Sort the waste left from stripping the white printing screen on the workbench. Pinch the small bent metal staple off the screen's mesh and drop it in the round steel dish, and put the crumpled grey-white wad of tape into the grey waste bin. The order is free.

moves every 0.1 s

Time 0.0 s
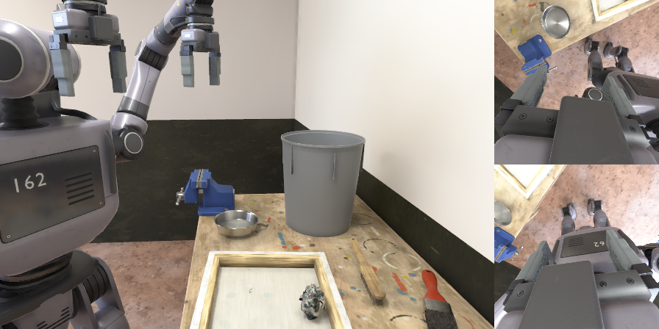C516 R430511407500600500447500415094e377485369 L469511481500600499447500415094e426491527

hold
L500505503
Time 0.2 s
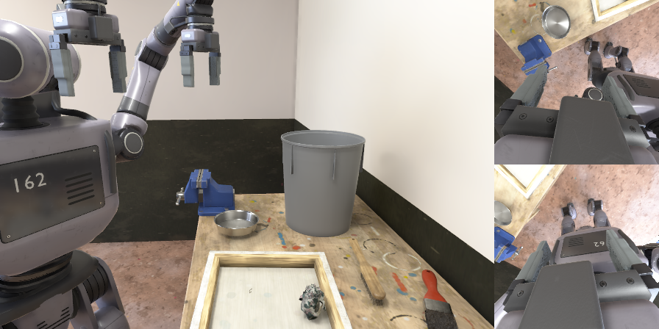C516 R430511407500600500447500415094e377485369 L469511481500600500447500415094e426491527

L501512507500499500500e504509512
L503523513500497500500
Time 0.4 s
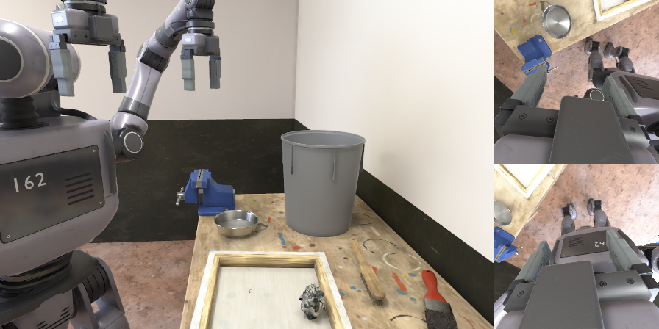C516 R430511407500600500447500415094e377485369 L469515483501600500448500414094e427493529

L504534519500496500500
L505543523500495500500
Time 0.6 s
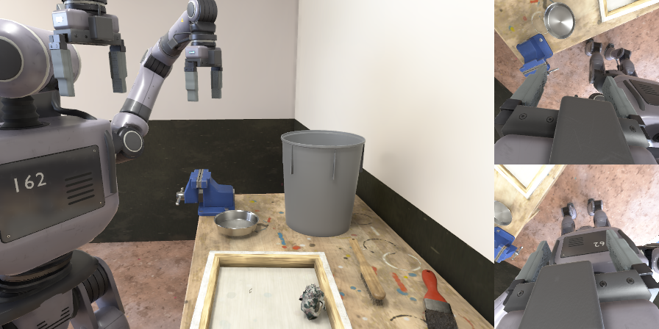C516 R430511407500600500447500415094e377485369 L470523487500600500451500413094e428497534

L505547526500495500500e501533530
L505548527500495500500e500536529
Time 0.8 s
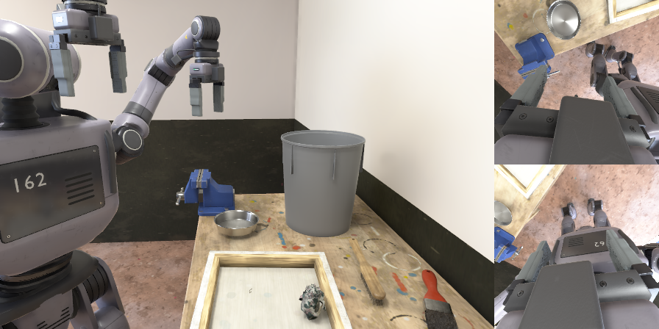C516 R430511407500600500447500415094e377485369 L472533492500600499454500411094e428504541

L505548527500495500500e501538527
L505548527500495500500e499539525
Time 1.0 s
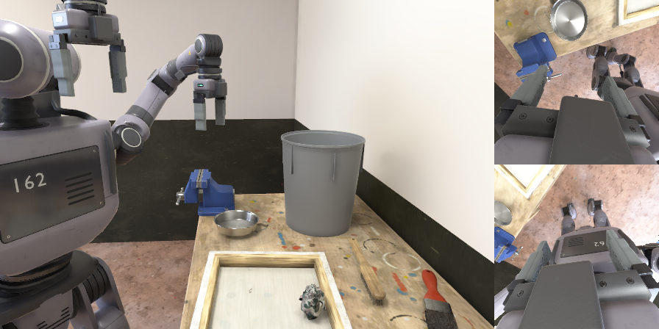C516 R430511407500600500447500415094e377485369 L473544498500600499457499410094e428513547

L505549526501495500500e494536521
L505549524501495500500e488527515
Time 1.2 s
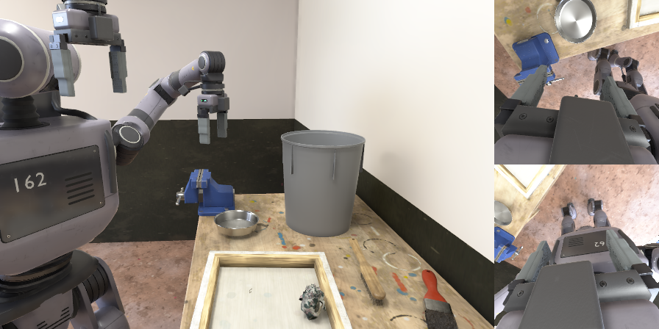C516 R430511407500600500447500415094e377485369 L474554503501600499460500408094e427521552

L506550522501495500460e483517510
L508551515500495500460e488511506
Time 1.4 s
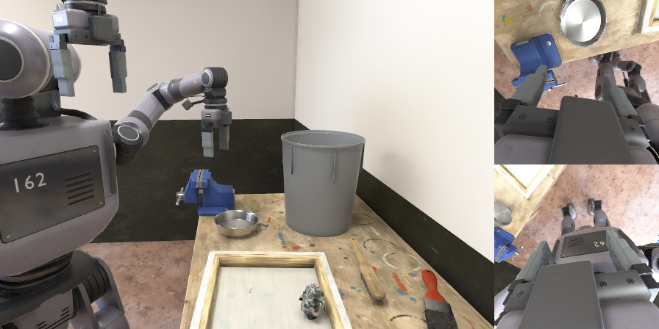C516 R430511407500600500447500415094e377485369 L476565507501600500464500407094e424525554

L510552505500495501460e499507503
L512549490501495501500
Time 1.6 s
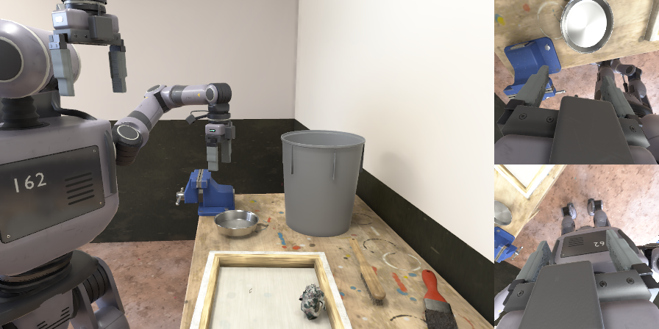C516 R430511407500600500447500415094e377485369 L478576507500600499467499406073e423526555

L514543474501495500460
L515533461500495499470
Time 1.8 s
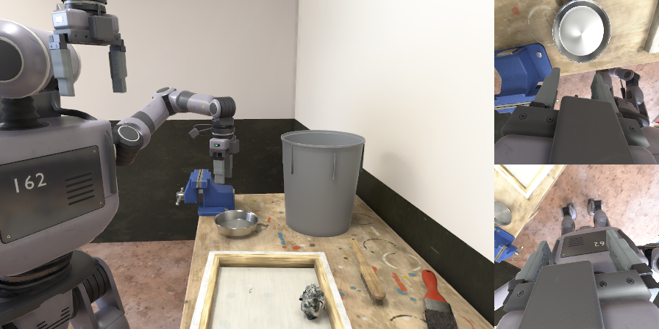C516 R430511407500600500447500415094e377485369 L481585500500600500470500404054e430528554

L514524454500495500500
L513517452500495500500
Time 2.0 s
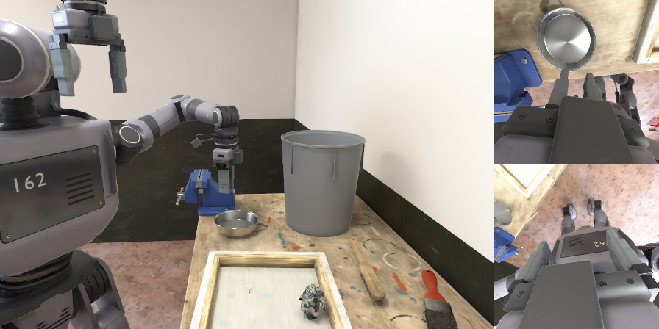C516 R430511407501600500447500415094e377485369 L484589490500600500474500404027e442534552

L512513455500495500500
L511512457499495500500e551567468
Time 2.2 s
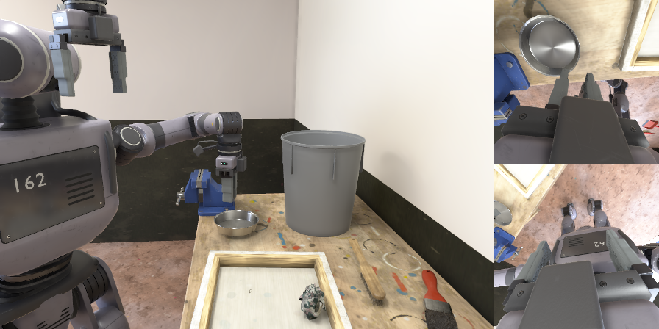C516 R430511407500600500447500415094e377485369 L486591481500600500477500403027e454548547

L511513453499495500500e546558458
L512513448500495500500e543539450
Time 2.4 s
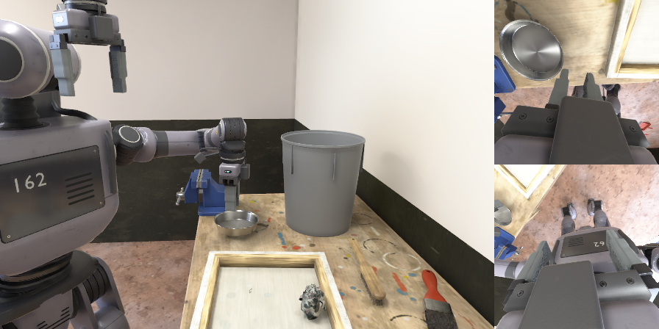C516 R430511407500600500447500415094e377485369 L488593474500600500480499402027e464561538

L513513446500495500500e536522452
L513513447500496500500e530509455
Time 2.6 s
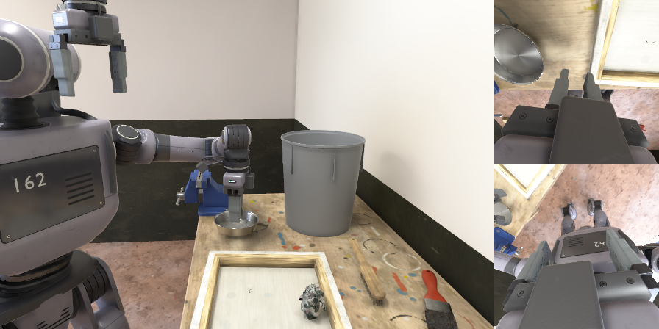C516 R430511407500600500447500415094e377485369 L492596459500600500485500401027e472566528

L512514448500496500500e526501456
L512516448500496500500e522495458
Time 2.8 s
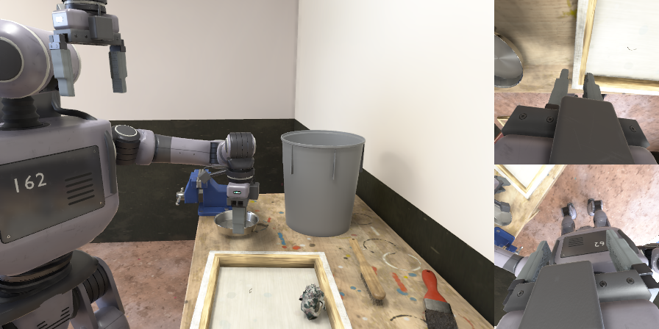C516 R430511407500600500447500415094e377485369 L494599448500600501488501401027e478566518

L513518448499497500500e518494459
L513520450499498500500e514499458
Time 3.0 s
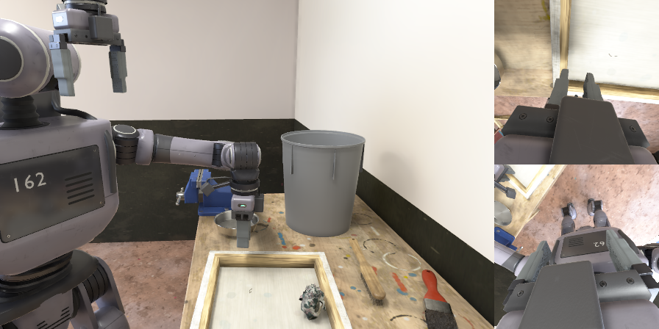C516 R430511407500600500447500415094e377485369 L497603437500600501490501401027e482565509

L511523455
L509523462
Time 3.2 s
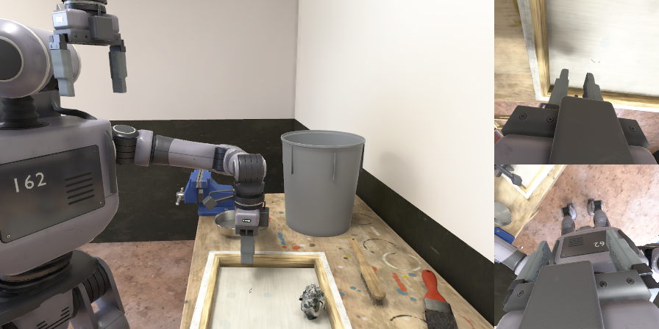C516 R430511407500600500447500415094e377485369 L499607428500600501490501400027e484566499

L507519473
L504514484
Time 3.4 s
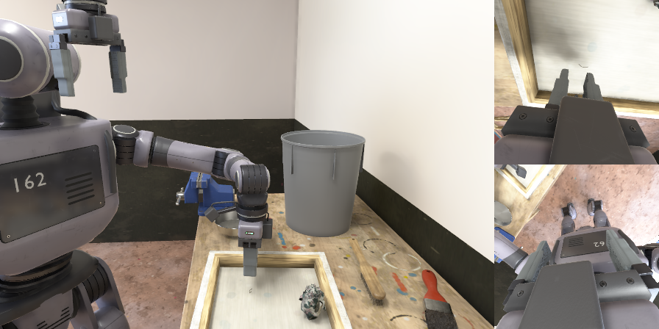C516 R430511407500600500447500415094e377485369 L500611423500600501490501400027e485568493

L502508493
hold
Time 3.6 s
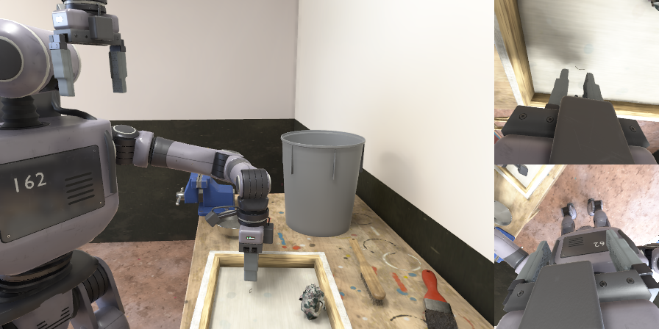C516 R430511407500600500447500415094e377485369 L500612422500600501490501400027e485568492

hold
L500501500
L499508498
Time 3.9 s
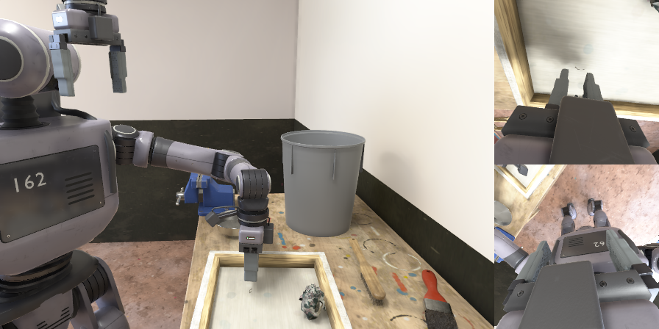C516 R430511407500600500447500415094e377485369 L500612422500600500490500400027e485569492

L499515497
L499517497
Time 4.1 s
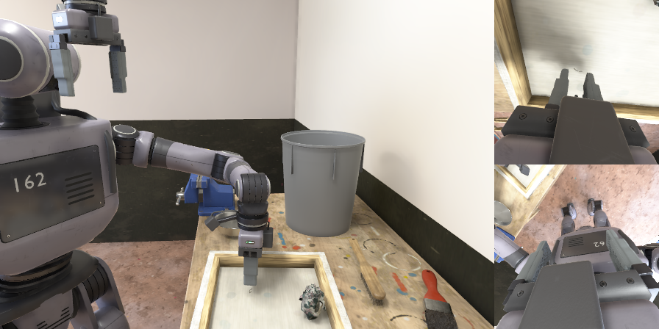C516 R430511407500600500447500415094e377485369 L500615421500600500490500400027e484570491

L499516498
L499513499
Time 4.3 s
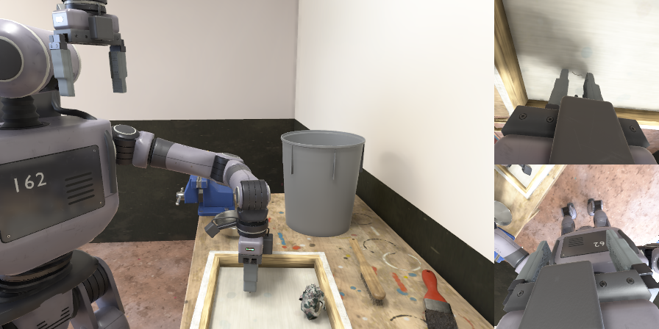C516 R430511407500600500447500415094e377485369 L500619420499600500490500400027e484571491

L500510499
hold
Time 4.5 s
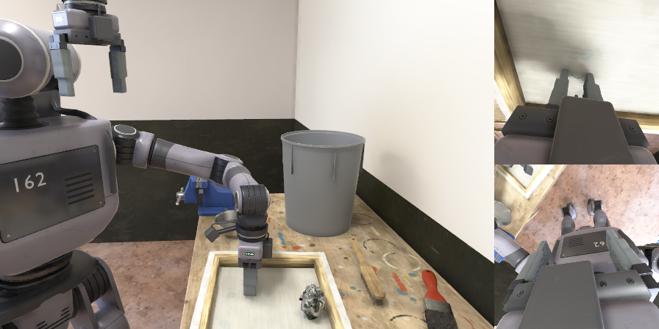C516 R430511407500600500447500415094e377485369 L500621420500600500490500400027e484572491

L500502500
hold
L500500501500500500472
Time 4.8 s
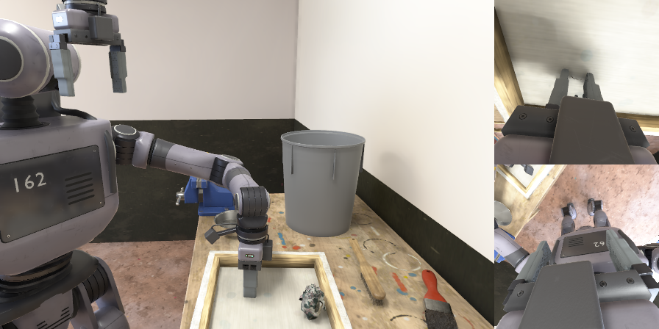C516 R430511407500600500447500415094e377485369 L500621420500600500490500400027e484572491

hold
hold
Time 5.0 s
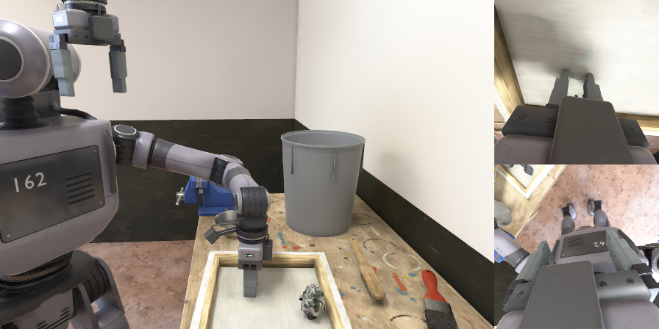C516 R430511407500600500447500415094e377485369 L500621420500600500490500400027e484572491

hold
hold
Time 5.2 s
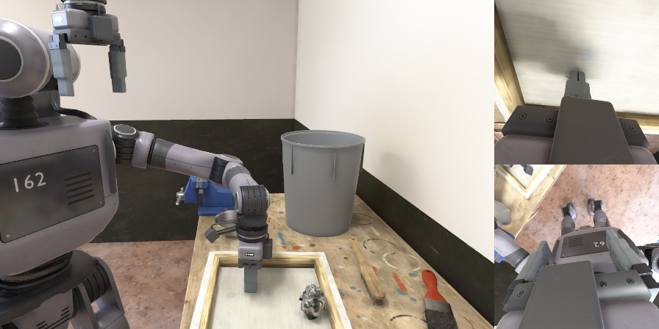C516 R430511407500600500447500415094e377485369 L500621420500600500490500400001e484572491

hold
hold
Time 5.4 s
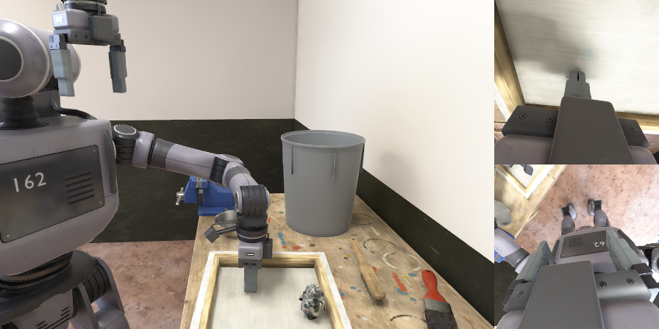C516 R430511407500600500447500415094e377485369 L500621420500600500490500400001e484572491

hold
L500497500
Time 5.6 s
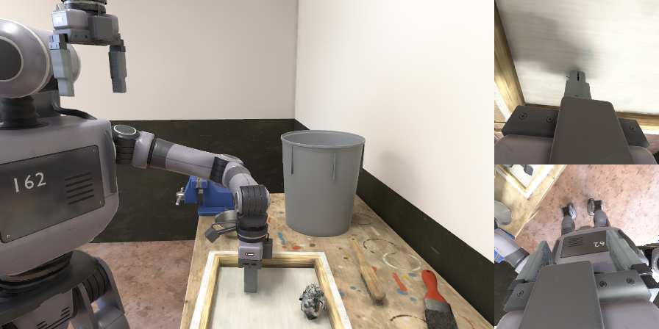C516 R430511407500600500447500415094e377485369 L500621420500600500490500400001e484572491

L500492500
L500484499
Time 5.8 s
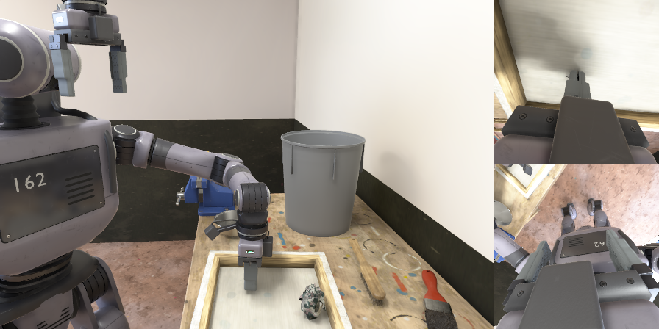C516 R430511407500600500447500415094e377485369 L500619420499600500490500401001e484571491

L500480499
L500482500
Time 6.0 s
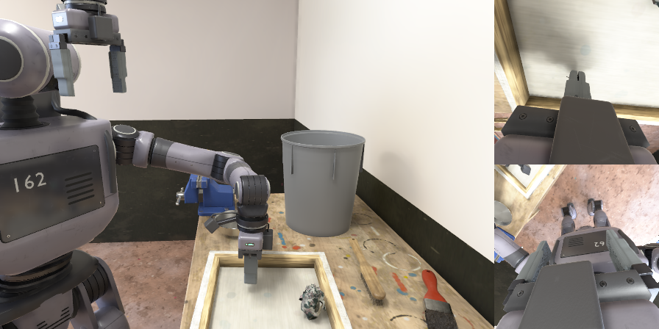C516 R430511407500600500447500415094e377485369 L500614420500600500490500400001e484570491

L500488500
L500494500
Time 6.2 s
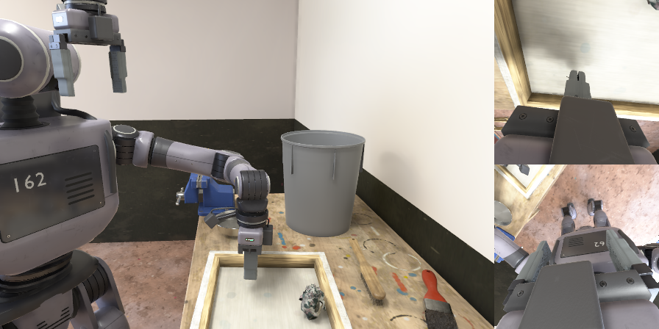C516 R430511407500600500447500415094e377485369 L500612420500600500490500401001e485569491

hold
hold
hold
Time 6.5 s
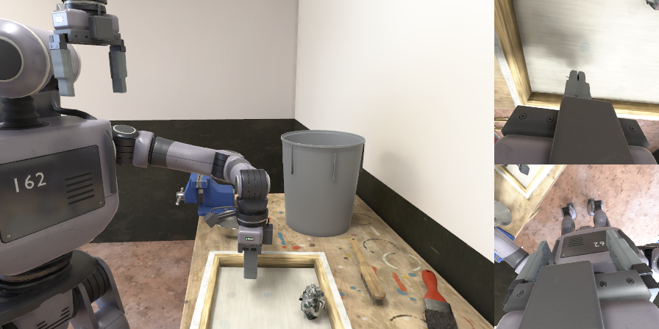C516 R430511407500600500447500415094e377485369 L500612420500600500490500400001e485568491

L500493503
L499486509
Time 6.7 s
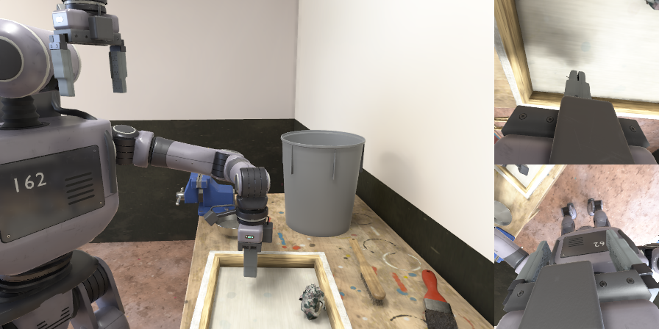C516 R430511407500600500447500415094e377485369 L500610421500600500490500400001e485568491

L498481521
L495483534
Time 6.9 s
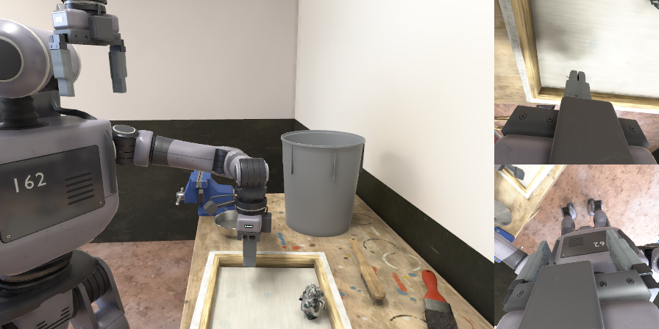C516 R430511407500600500447500415094e377485369 L499606426500600500490500400001e485566495

L494488544
L493494550
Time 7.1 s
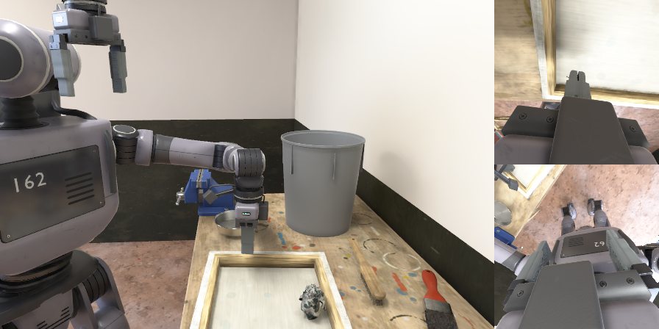C516 R430511407500600500447500415094e377485369 L498604436500600500490500400001e483565503

L492497552
L492499552
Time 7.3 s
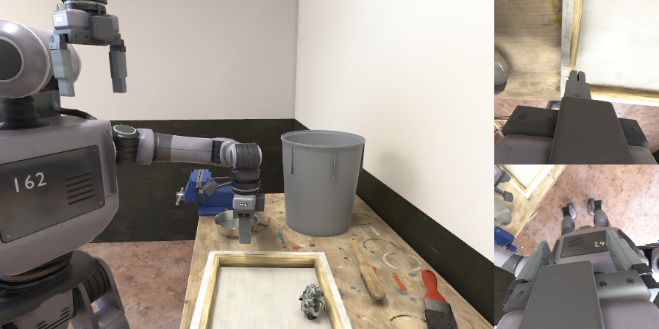C516 R430511407500600500447500415094e377485369 L496604447500600500490500400001e480564514

L493500552
L493499552500500500500
